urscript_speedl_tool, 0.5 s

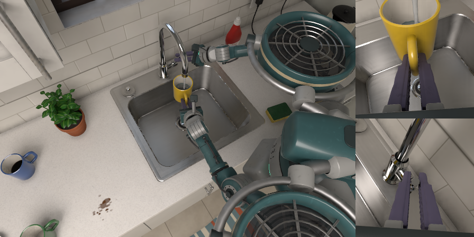R 3 850 763, -77 52 37, 21 -34 92, 11. L 33 855 538, -15 53 83, 98 0 18, 11. Camera 1141, 0 88 47, 100 0 0

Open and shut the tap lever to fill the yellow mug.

speedl(in_tool([0.000, 0.000, 0.000, 0.00, 0.00, 0.00]), a=5) # right
rq_move(255) # right
speedl(in_tool([0.000, 0.000, 0.000, 0.00, 0.00, 0.00]), a=5) # left
rq_move(255) # left
